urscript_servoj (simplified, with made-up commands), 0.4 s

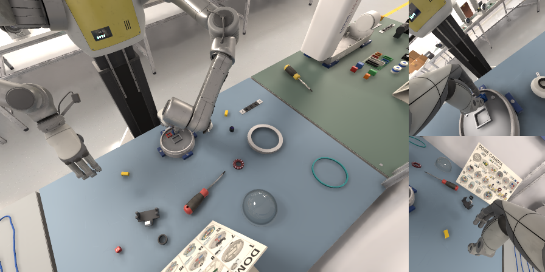R joints 107 78 -124 125 -134 43 -89, 527 -295 143, 0 1 -100, 100 1 0, 47, tips 13 19 134, 25 82 136, 7 83 135, -12 83 131. L joints 77 25 -91 69 -61 89 52, 498 9 50, -1 0 -100, 100 -2 -1, 0, tips 17 -39 134, 17 -60 135, 7 -49 67, -11 -47 61. Torso joints 779. Base. Camera 1004 -169 705, -50 31 -81, 58 81 -4
right: servoj([1.8615, 1.3531, -2.1720, 2.1815, -2.3307, 0.7491, -1.5509])
right: rq_move(138)
right: set_thumb([0.013, 0.019, 0.134])
right: set_index([0.025, 0.082, 0.136])
right: set_middle([0.007, 0.083, 0.135])
right: set_ring([-0.012, 0.083, 0.131])
left: servoj([1.3369, 0.4312, -1.5941, 1.1982, -1.0728, 1.5487, 0.9049])
left: rq_move(255)
left: set_thumb([0.017, -0.039, 0.134])
left: set_index([0.017, -0.060, 0.135])
left: set_middle([0.007, -0.049, 0.067])
left: set_ring([-0.011, -0.047, 0.061])
set_torso([0.779])
set_base([0.000, 0.000, 0.0000])

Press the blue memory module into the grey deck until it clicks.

right: set_thumb([0.013, 0.018, 0.134])
right: set_index([0.025, 0.083, 0.135])
left: servoj([1.3353, 0.4290, -1.5952, 1.1951, -1.0751, 1.5459, 0.9031])
left: set_thumb([0.018, -0.068, 0.121])
left: set_index([0.023, -0.033, 0.121])
